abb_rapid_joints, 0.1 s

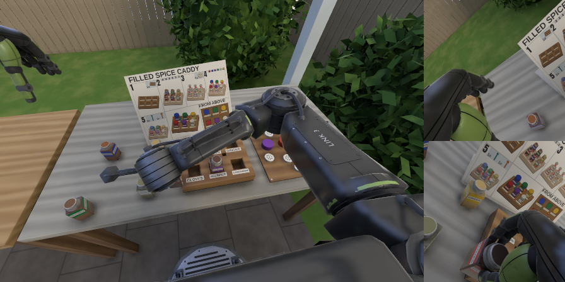R joints 84 5 -95 118 48 -104 112, 366 63 122, 0 -1 -100, 100 -4 0, 38, tips 15 19 124, 23 72 125, 6 72 125, -10 40 60, -21 40 55. L joints 96 57 -58 100 75 -98 37, 506 304 374, 0 0 -100, -100 0 0, 96, tips 15 12 123, 21 -106 124, 4 -106 125, -13 -107 122, -28 -104 102. Torso joints 455. Base. Head -11 50. Camera 99 -11 571, 63 -12 -77, -19 -98 0
T_ROB_R: MoveAbsJ [84.0,4.8,-94.7,117.9,48.3,-103.8,111.8], vmax, fine, tool0;
T_ROB_R: g_MoveTo 38.0;
T_ROB_R: Set_thumb [15.1,18.9,124.5];
T_ROB_R: Set_index [23.2,72.0,125.3];
T_ROB_R: Set_middle [5.5,71.8,124.9];
T_ROB_R: Set_ring [-9.7,40.3,60.1];
T_ROB_R: Set_little [-21.2,39.5,54.5];
T_ROB_L: MoveAbsJ [96.5,56.9,-58.2,99.6,74.9,-97.8,37.1], vmax, fine, tool0;
T_ROB_L: g_MoveTo 96.0;
T_ROB_L: Set_thumb [15.1,12.0,123.1];
T_ROB_L: Set_index [21.1,-105.7,124.2];
T_ROB_L: Set_middle [4.0,-106.2,125.3];
T_ROB_L: Set_ring [-12.5,-106.9,121.5];
T_ROB_L: Set_little [-28.1,-104.4,102.2];
Set_torso [454.5];
Set_base [0.0,0.0,0.0];
Set_head [-10.9,50.0];

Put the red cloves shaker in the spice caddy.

T_ROB_R: MoveAbsJ [86.2,13.9,-94.0,120.8,48.9,-99.4,106.1], vmax, fine, tool0;
T_ROB_R: g_MoveTo 22.9;
T_ROB_R: Set_thumb [18.1,50.2,115.3];
T_ROB_R: Set_index [21.6,56.8,121.3];
T_ROB_R: Set_middle [5.4,56.8,119.4];
T_ROB_R: Set_ring [-9.8,40.8,58.3];
T_ROB_R: Set_little [-21.0,40.0,53.5];
T_ROB_L: MoveAbsJ [96.4,57.0,-58.2,99.6,74.9,-97.8,37.0], vmax, fine, tool0;
Set_head [-10.7,50.0];
